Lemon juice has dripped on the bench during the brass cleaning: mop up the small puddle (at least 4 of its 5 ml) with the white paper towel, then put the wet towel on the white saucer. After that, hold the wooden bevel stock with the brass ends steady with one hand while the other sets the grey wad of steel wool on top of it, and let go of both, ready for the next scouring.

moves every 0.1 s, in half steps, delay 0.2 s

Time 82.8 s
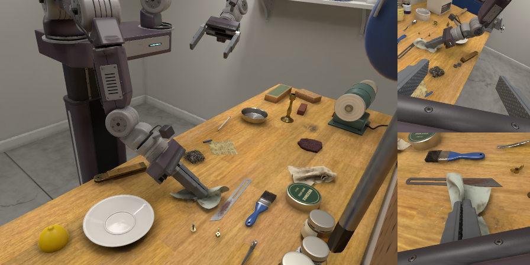C529 R512622382576561480474500403002e443523418 L511556483461544419408492539110e507470542

R493500487
R491500487
R491500487
R491500487
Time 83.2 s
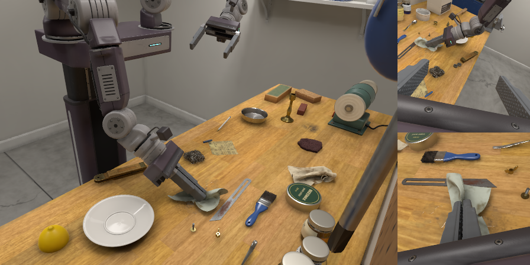C529 R511622380576561480474500403002e442523417 L511556483461544419408492539110e507470542

R494500486
R494500486
R493500487
R491500487
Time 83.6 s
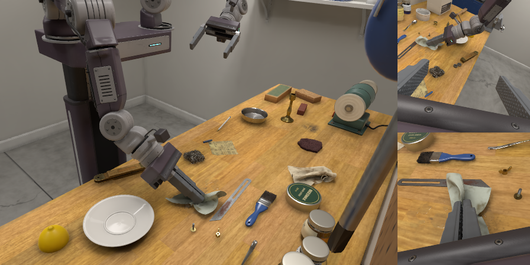C529 R510622378576561480474500403002e441524416 L511556483461544419408492539110e507470542

R491500487
R493500487
R494500490
R495500493
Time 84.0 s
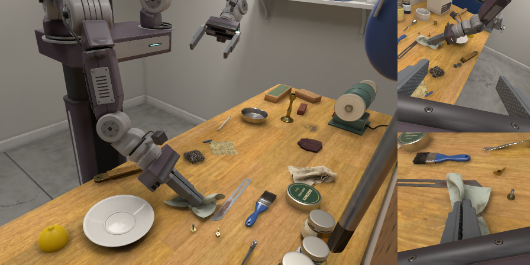C529 R509622376576561480474500403002e440524415 L511556483461544419408492539110e507470542

hold
hold
hold
R496490498
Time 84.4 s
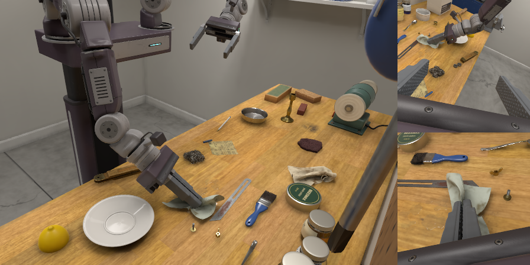C529 R508622374576561480474500403002e439525415 L511556483461544419408492539110e507470542

R495478497501504503500
R493456496502506505500
R492440498503508508500
R486432497504508509500
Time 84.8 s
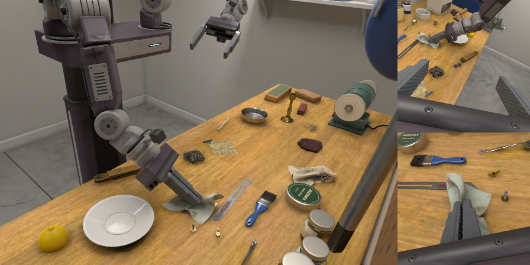C529 R507618374575563478472500404002e439519415 L511556482461544419408492539110e507470542

R477434493505510512500
R457444483507512513500
R438458473506514514500
R420476464506514514500
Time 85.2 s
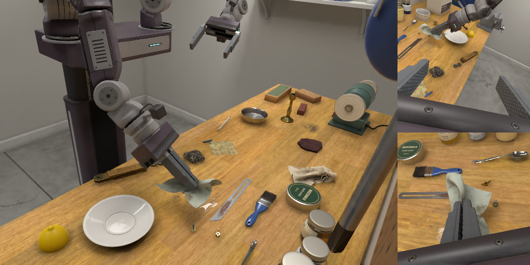C529 R504606373569569475466501406002e439507417 L511556483461544419408492539110e507470542

R406492459506514514500
R400500458506514514500
R402504459504514513500
R413508463505512512500
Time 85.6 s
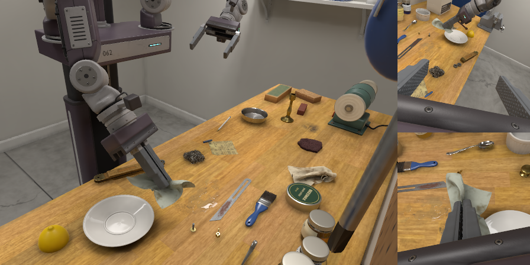C529 R484602364557577472455501411002e429497416 L510556483461544419408492539110e507470542

R428512470505510512500
R447512480503508508500
R468510488502506505500
R487504495
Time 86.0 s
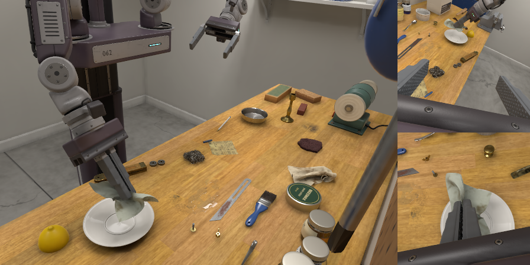C529 R468604357549582471449501414002e422497413 L510556482461544419408492539110e507470542

R496500500499500502500
hold
hold
R511498505499498497500
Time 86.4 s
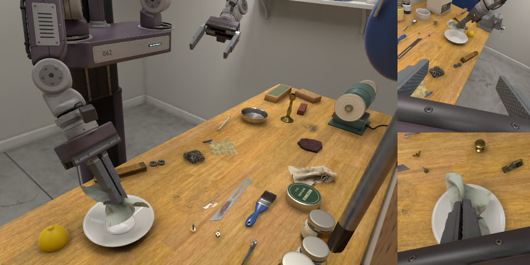C529 R467605356548583471448500415002e422498412 L511556482461544419408492539110e507470542

R526498511498496495500
R552500522496492489500
R576500532494488486500
R593500538491486482500
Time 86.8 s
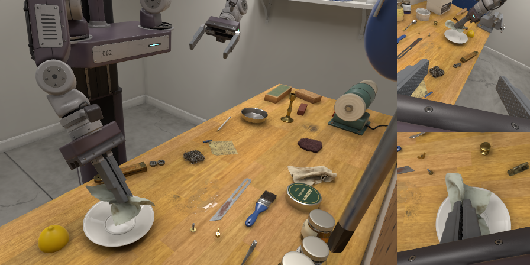C529 R473605358552580471451501413002e424499413 L510556482461544419408492539110e507470542

R602500542492484480500
R605500544490482479500
R604502542491482478500
R593522538491482478500
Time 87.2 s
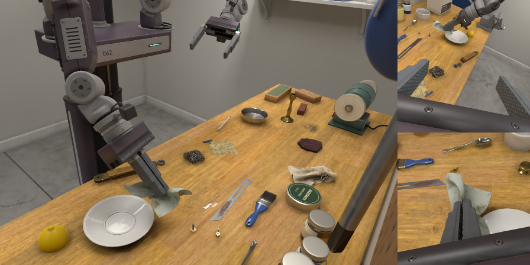C529 R494606366565571473461501408002e433504415 L511556482461544419408492539110e507470542

R578542533492482480500
R551554523495488484500
R525554513496492489500
R506544505
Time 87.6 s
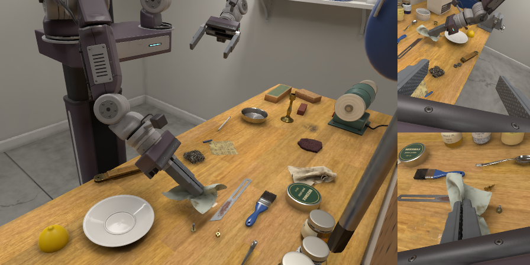C529 R510612373576562478471501404002e439514416 L511556483461544419408492539110e507470542

R498532504
R498518504
R501510503
R502504505
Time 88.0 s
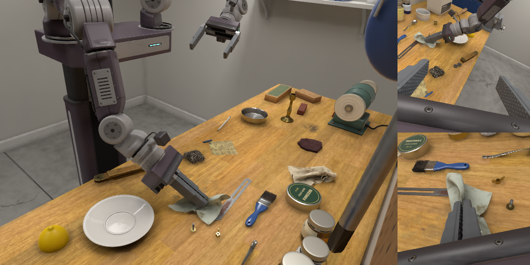C529 R512621374578559479474501404002e440526416 L510556483461544419408492539110e507470542

R502502505
R503500508
R503500508
R503500508
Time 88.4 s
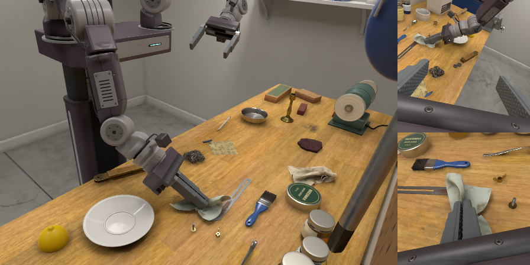C529 R512622374578559479473500404002e441527416 L510556483461544419408492539110e507470542

R504500506
R505500507
R504500509
R503500508
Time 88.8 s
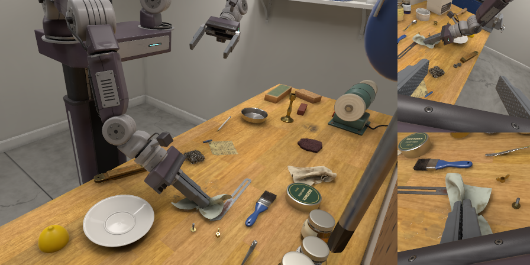C529 R513622375578559479473500404002e441527417 L510556483461544419408492539110e507470542

R503500508
R503500508
R504500509
R504500509
